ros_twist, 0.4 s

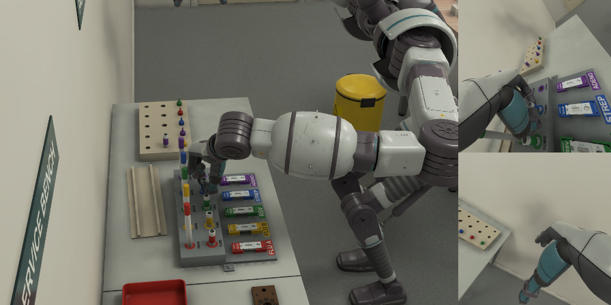R 659 -160 283, 0 0 -100, 100 0 0, 119, tips 21 -14 152, 30 130 154, 6 130 155. L 708 484 48, 16 2 -99, -45 89 -5, 2, tips 25 -41 133, 28 -70 135, 8 -55 80. Camera 792 1739 1014, -10 -82 -57, -99 11 1

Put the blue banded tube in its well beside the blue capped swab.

right_twist: {linear: {x: 0.000, y: 0.000, z: 0.000}, angular: {x: 0.00, y: 0.00, z: 0.00}}
right_gripper: {position: 0.119}
right_thumb: {thumb_x: 0.000, thumb_y: 0.000, thumb_z: 0.000}
right_index: {index_x: 0.000, index_y: 0.000, index_z: 0.000}
right_middle: {middle_x: 0.000, middle_y: 0.000, middle_z: 0.000}
left_twist: {linear: {x: -0.001, y: 0.000, z: -0.005}, angular: {x: 0.00, y: 0.00, z: 0.00}}
left_gripper: {position: 0.001}
left_thumb: {thumb_x: -0.001, thumb_y: 0.011, thumb_z: 0.004}
left_index: {index_x: -0.002, index_y: -0.009, index_z: 0.004}
left_middle: {middle_x: 0.000, middle_y: 0.000, middle_z: 0.000}
